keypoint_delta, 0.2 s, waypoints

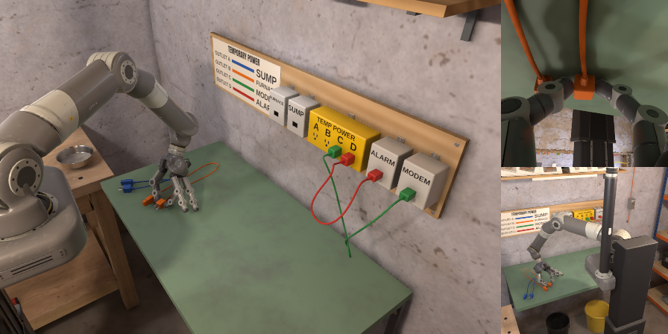R -324 864 1055, -30 84 -45, 84 0 -54, 23, tips 0 -25 176, 30 125 157, 0 22 178, -30 125 157. Camera 887, 0 57 83, 100 1 0

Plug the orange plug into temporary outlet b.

R499503499517499489488499507t500510497i500496503m500484494r500497502
